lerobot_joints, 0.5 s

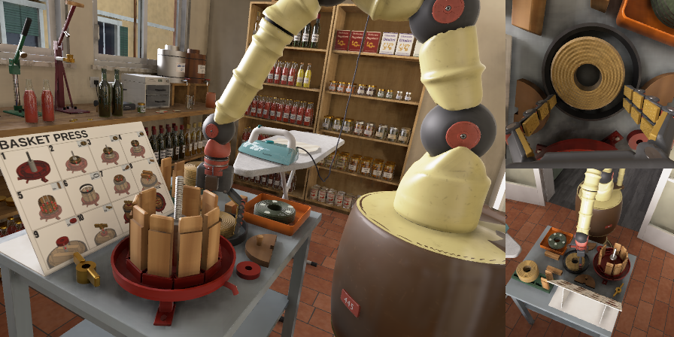R joints 41 20 44 89 0 27 -105, 425 -342 28, 0 0 -100, -90 44 0, 132. Torso joints 255. Base. Camera 644 467 460, -36 -89 -29, -93 34 11
{"j1.pos": 41.0, "j2.pos": 19.7, "j3.pos": 44.3, "j4.pos": 89.2, "j5.pos": -0.1, "j6.pos": 26.7, "j7.pos": -104.7, "grip.pos": 100, "t1.pos": 255.0, "forward.pos": 0.0, "left.pos": 0.0, "turn_left.pos": 0.0}

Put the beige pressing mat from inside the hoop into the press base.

{"j1.pos": 41.0, "j2.pos": 19.8, "j3.pos": 44.1, "j4.pos": 89.1, "j5.pos": -0.1, "j6.pos": 27.0, "j7.pos": -104.7, "grip.pos": 67, "t1.pos": 255.0, "forward.pos": 0.0, "left.pos": -0.1, "turn_left.pos": 0.0}
